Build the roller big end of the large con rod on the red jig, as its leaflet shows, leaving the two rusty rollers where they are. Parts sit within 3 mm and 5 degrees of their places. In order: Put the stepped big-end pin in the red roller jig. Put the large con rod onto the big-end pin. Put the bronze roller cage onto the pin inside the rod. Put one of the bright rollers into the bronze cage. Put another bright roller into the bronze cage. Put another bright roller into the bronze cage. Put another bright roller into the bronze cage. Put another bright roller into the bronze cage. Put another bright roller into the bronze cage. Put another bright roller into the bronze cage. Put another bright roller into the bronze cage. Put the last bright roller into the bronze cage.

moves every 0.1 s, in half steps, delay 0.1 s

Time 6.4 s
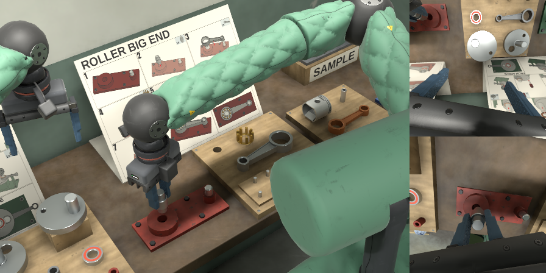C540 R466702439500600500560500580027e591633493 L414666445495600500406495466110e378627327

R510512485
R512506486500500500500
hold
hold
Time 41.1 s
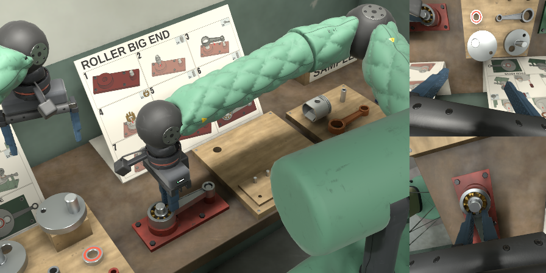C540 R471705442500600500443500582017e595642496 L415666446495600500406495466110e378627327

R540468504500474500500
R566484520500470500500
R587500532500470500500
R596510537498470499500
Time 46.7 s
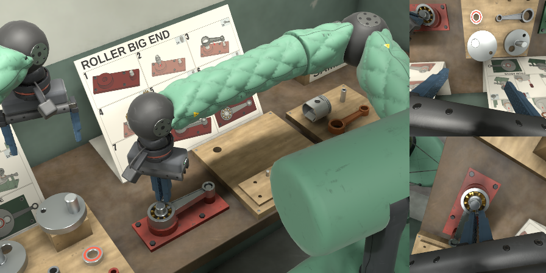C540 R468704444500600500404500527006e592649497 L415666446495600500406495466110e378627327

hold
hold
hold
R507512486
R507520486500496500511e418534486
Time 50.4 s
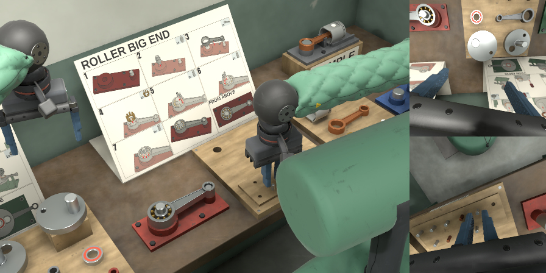C540 R526710459500600500409500458017e656663497 L415665446495600500406496466110e378627327

hold
hold
R502500501502500501483
hold
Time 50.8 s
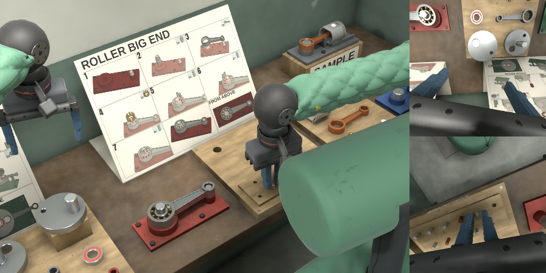C540 R526712459500600500409500458017e655664497 L415665446495600500406496466110e378628327

hold
hold
R503498499
R502486501
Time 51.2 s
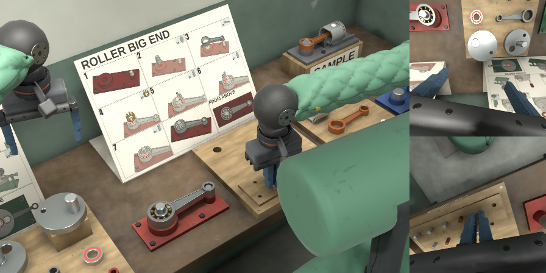C540 R526712459500600501409500458006e655664497 L415665446495600500406496466110e378627327

R500472500
R490458497
R474450494
R445456486e342478526
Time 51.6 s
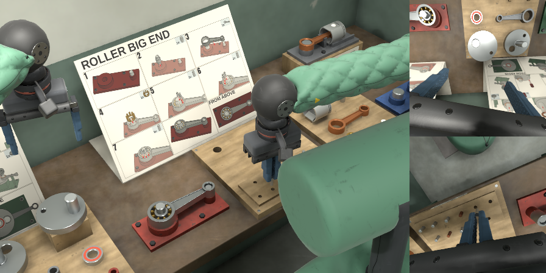C540 R523703459500600501409500458006e652659498 L415665446495600500406495466110e378628327

R418470477e315480526
R403482474e304490520
R398488471e303498513
R403490471499500502500e312502504
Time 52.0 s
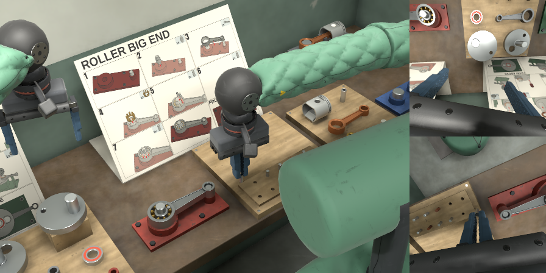C540 R502699453501600501409501458006e628653501 L414666446495600500406496466110e378628327

R405488470
R406486469
R410484466499498502500
R416488467
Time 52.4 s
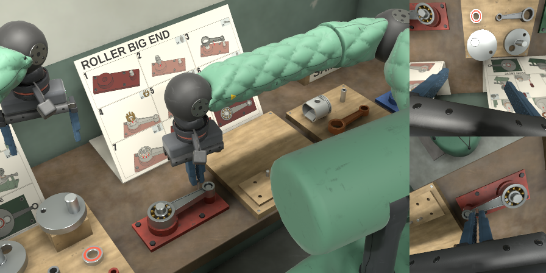C540 R481696448501600500409501458006e605649500 L414666446495600500406496466110e378627327

R421494465
R442504469
R462516472
R483520480
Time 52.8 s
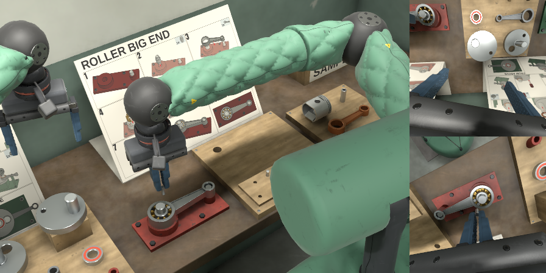C540 R465697444500600500409500459006e590649497 L415666446495600500406495466110e378627327

R500518482
R509510482
R513504479502494501500
R513502479
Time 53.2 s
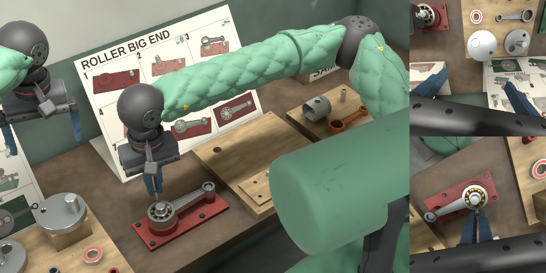C540 R464699444500600500409500459006e589650497 L415666446495600500406495466110e378627327

hold
R510504480
R509514478
R509522478
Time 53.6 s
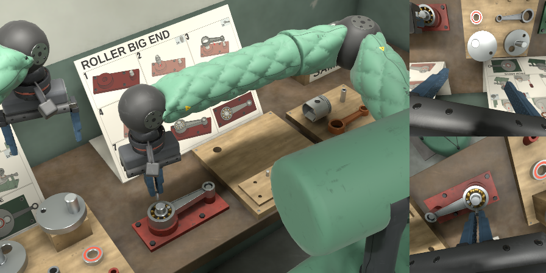C540 R464699444500600500409500459006e588650497 L415665445495600500406495466110e378627327

R508522479
R509516482
R511512483
R511510483
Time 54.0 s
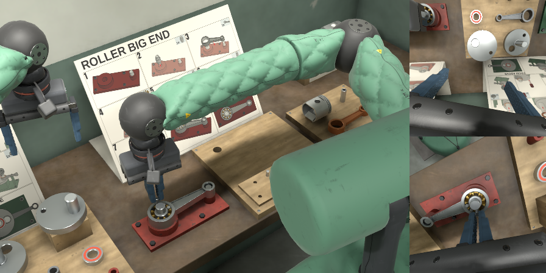C540 R464703443500600500409500459006e588652497 L414666446495600500406496466110e378627327

R511508483
R509508482
hold
R510504480
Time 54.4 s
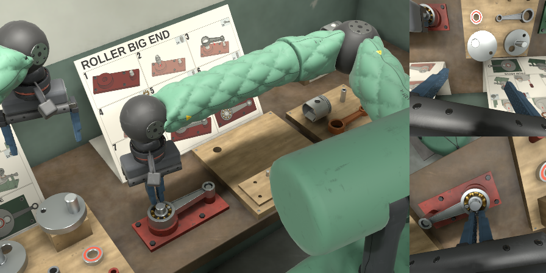C540 R464705443500600500409500459006e588653497 L415666446495600500406495466110e378627327

hold
hold
R511512483
R511520483498496499511
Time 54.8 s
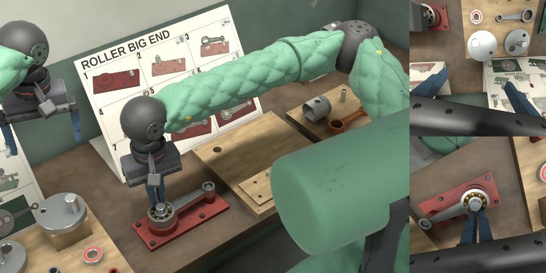C540 R464705443500600501409500459006e588653497 L415666446495600500406495466110e378627327

R509516482
hold
hold
R509498482
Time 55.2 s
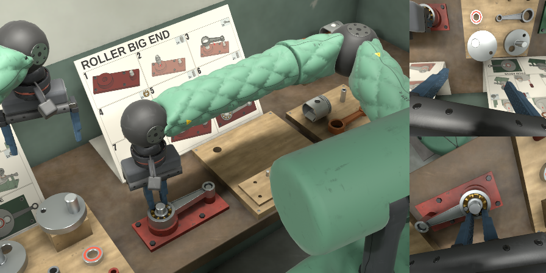C540 R464707443500600500409500459017e588655498 L415666446495600500406495466110e378627327

R509484482
R513470484502494501500
R528466489502484501500e437510484
R546468498500476500500e453516490
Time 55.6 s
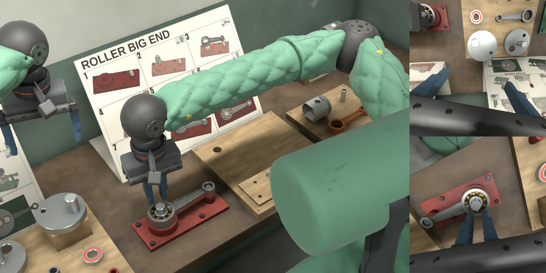C540 R466702444500600500411500455017e590652497 L414666446495600500406496466110e378627327

R570482513500474500500e482528500
R591498523500472500500e505538507
R603506531500472500500
R605508532501472498500
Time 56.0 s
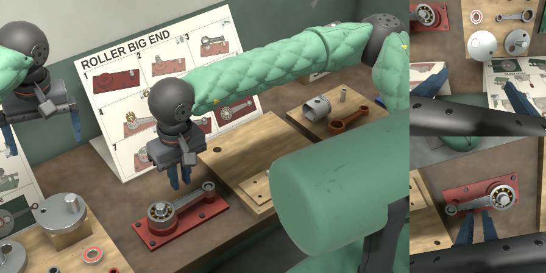C540 R483699452499600500420499440017e610653501 L415666446495600500406495466110e378627327

R598510531499472497500
R593510533499474497500
R596510537500474500500e518536504
R592510539500474500500e516534504
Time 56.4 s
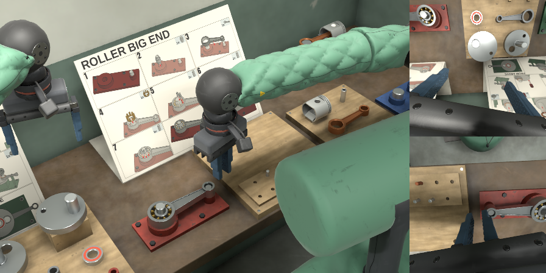C540 R501701459500600500432500427017e626657501 L415665445495600500406495466110e378627327

R586508543500476500500e505534503
R577508539500478500500e494530504
R562516529501476498500e470530507
R539524520499478497500e448530514
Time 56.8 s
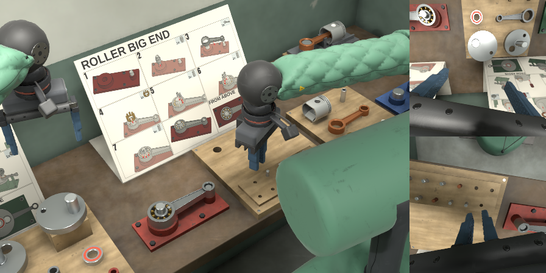C540 R520703467499600501446500416017e650662499 L415665446495600500406496466110e378627327

R520524510498482499500
R506518505500486500500
hold
hold
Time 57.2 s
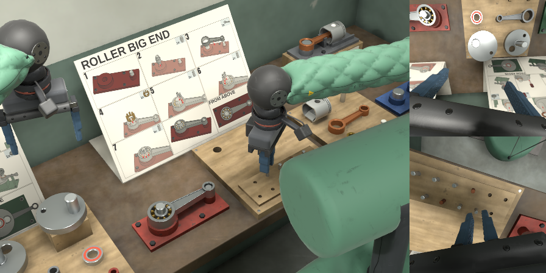C540 R524708469500600500458500409017e655666497 L415665446495600500406496466110e378628327

R503500499
hold
hold
hold
